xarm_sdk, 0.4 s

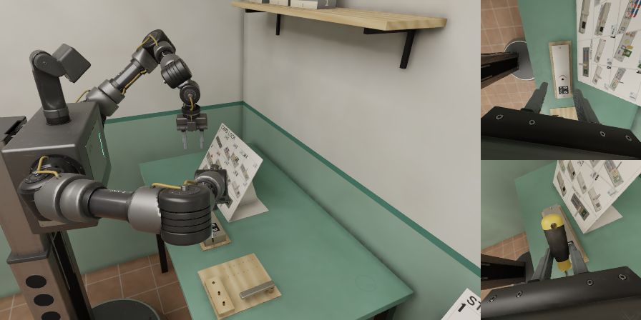R 470 -65 202, 0 70 -71, 100 0 -1, 31. L 447 141 326, 0 0 -100, 99 -11 0, 50. Base. Camera 369 -992 874, 20 86 -48, 98 -22 1
right.set_servo_cartesian([470.5, -65.2, 202.3, -179.4, -44.7, 89.3])
right.set_gripper_position(239)
left.set_servo_cartesian([447.5, 141.3, 325.9, 179.9, -0.2, 83.5])
left.set_gripper_position(389)
base.move(0.0, 0.0, 0.0)

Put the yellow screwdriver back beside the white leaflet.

right.set_servo_cartesian([455.7, -78.8, 219.2, -184.2, -34.2, 97.6])
right.set_gripper_position(0)
left.set_servo_cartesian([447.6, 141.0, 325.8, 179.9, -0.1, 83.5])
